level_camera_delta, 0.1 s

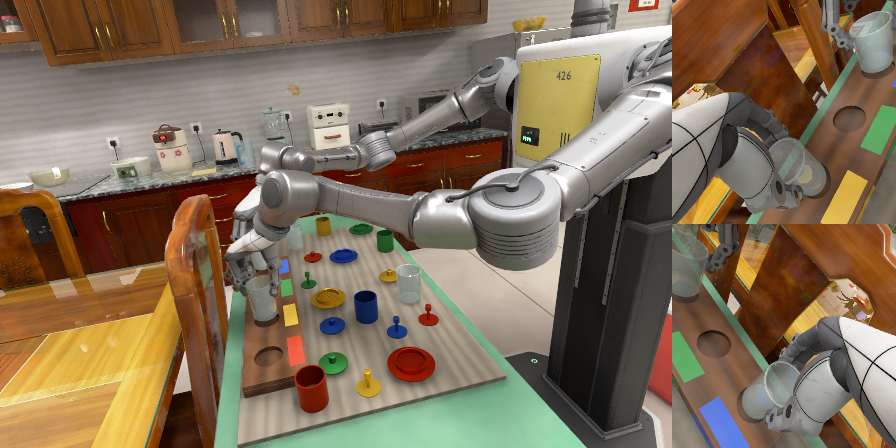R -244 373 862, 0 100 0, -79 0 -61, 45, tips 13 18 134, 26 80 135, 7 79 135, -11 46 60. L -197 372 636, 0 100 0, 95 0 -31, 46, tips 13 -18 134, 26 -80 136, 7 -80 135, -11 -46 60. Base. Camera 485, -4 37 93, 99 11 0

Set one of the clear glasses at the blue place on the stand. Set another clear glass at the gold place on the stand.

R500499500500500500485t501514498i499492499m500493498r500500500 L500499500500500500485t501486498i499508499m500507499r500500500 B500500500
